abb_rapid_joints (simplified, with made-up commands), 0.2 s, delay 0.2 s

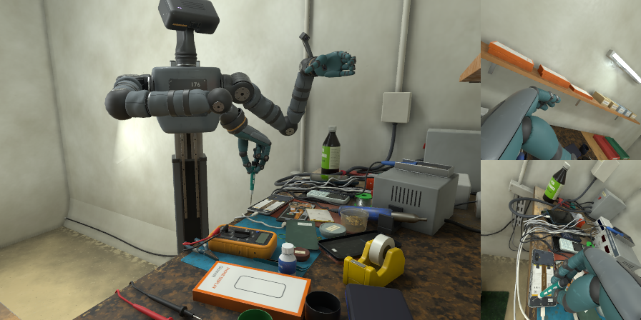R joints 81 3 -85 78 107 -62 -39, 349 161 128, -7 2 -100, -30 95 4, 2, tips 15 37 124, 25 55 126, 6 53 125, -10 42 60, -22 41 54. L joints -28 47 86 132 88 -64 70, 322 387 411, 79 -56 -24, -61 -76 -23, 96, tips 15 12 123, 21 -106 124, 4 -106 125, -13 -107 122, -28 -104 102. Torso joints 690. Camera 1174 -46 342, -96 20 -22, 20 98 -1
T_ROB_R: MoveAbsJ [80.8,3.0,-85.2,77.6,106.6,-62.0,-38.7], v10, fine, tool0;
T_ROB_R: g_MoveTo 2.4;
T_ROB_R: Set_thumb [14.5,36.7,124.4];
T_ROB_R: Set_index [24.6,55.1,126.0];
T_ROB_R: Set_middle [6.4,53.2,124.9];
T_ROB_R: Set_ring [-10.2,41.9,59.5];
T_ROB_R: Set_little [-21.8,40.8,53.9];
T_ROB_L: MoveAbsJ [-27.5,47.4,86.5,131.7,87.7,-63.6,69.9], v10, fine, tool0;
T_ROB_L: g_MoveTo 96.0;
T_ROB_L: Set_thumb [15.0,12.0,123.1];
T_ROB_L: Set_index [21.1,-105.6,124.2];
T_ROB_L: Set_middle [4.0,-106.2,125.3];
T_ROB_L: Set_ring [-12.6,-106.9,121.5];
T_ROB_L: Set_little [-28.1,-104.4,102.2];
Set_torso [689.5];

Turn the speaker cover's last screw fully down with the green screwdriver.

T_ROB_R: MoveAbsJ [80.6,2.8,-85.3,77.2,106.4,-61.9,-38.9], v10, fine, tool0;
T_ROB_R: g_MoveTo 0.0;
T_ROB_R: Set_thumb [14.6,41.9,123.2];
T_ROB_R: Set_index [22.9,51.2,124.7];
T_ROB_R: Set_middle [6.7,52.1,124.7];
T_ROB_R: Set_ring [-10.2,40.9,60.5];
T_ROB_R: Set_little [-20.8,40.8,54.9];
T_ROB_L: MoveAbsJ [-27.5,47.4,86.5,131.6,87.7,-63.6,69.9], v10, fine, tool0;
